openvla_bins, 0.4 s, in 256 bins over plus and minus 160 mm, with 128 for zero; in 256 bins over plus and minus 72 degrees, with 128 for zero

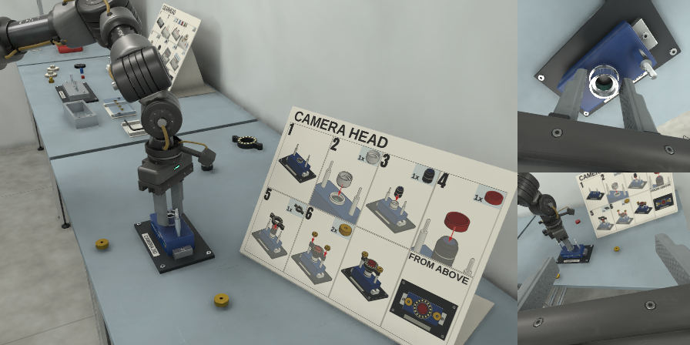R -316 21 491, 70 -3 72, 67 39 -63, 110. L -174 81 1003, 0 89 45, -46 40 -79, 38. Camera 1414, 0 -89 -45

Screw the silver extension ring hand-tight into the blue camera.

128 128 128 128 128 128 255 128 128 128 128 51 89 88
